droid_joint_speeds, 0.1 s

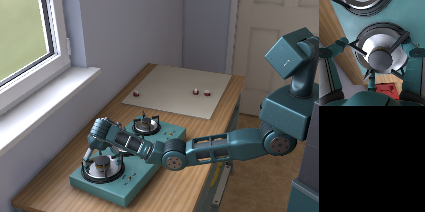R joints -47 67 50 -47 -90 -124, 588 380 98, 21 -7 -97, -91 34 -23, 120, tips 0 -69 152, 58 34 153, -59 34 153. Torso joints 448. Base. Camera -501 900 1004, 70 -52 -49, -60 -80 -1

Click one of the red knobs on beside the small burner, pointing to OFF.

[0.00, 0.00, 0.00, 0.00, 0.00, 0.00, 0.17, 0.000, 0.000, 0.000, 0.000, 0.000, 0.000, 0.000, 0.000, 0.000, 0.000, 0.000, 0.000, 0.00]
